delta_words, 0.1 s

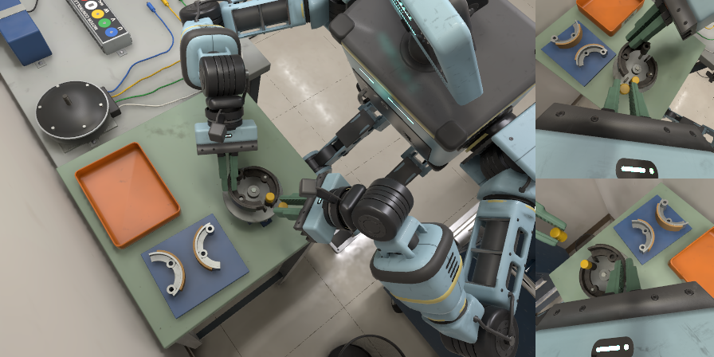R -3 713 312, 9 75 -65, -99 -1 -15, 6. L 100 680 257, -58 76 29, 44 0 90, 17. Base. Camera 830, 9 90 42, 99 -10 0

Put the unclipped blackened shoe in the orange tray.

R left 31 up 8 away 5 cw 3 close 6 L right 0 close 17
